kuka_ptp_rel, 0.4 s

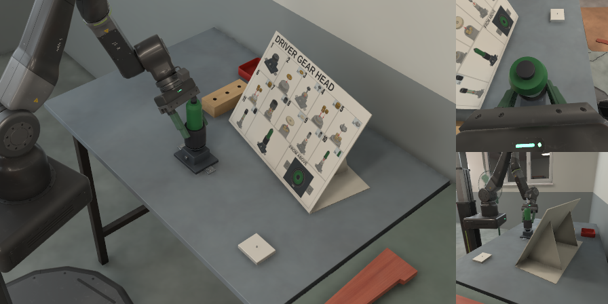R joints 11 44 112 -66 43 -36, 445 -245 892, -8 -61 -78, -99 14 0, 57. Torso joints 470. Base. Camera -607 -1080 2022, 61 42 -67, 57 -82 0

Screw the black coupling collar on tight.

PTP_REL {A1 -0.52, A2 5.07, A3 -16.01, A4 26.76, A5 19.21, A6 2.69}
GRIP(47.8)
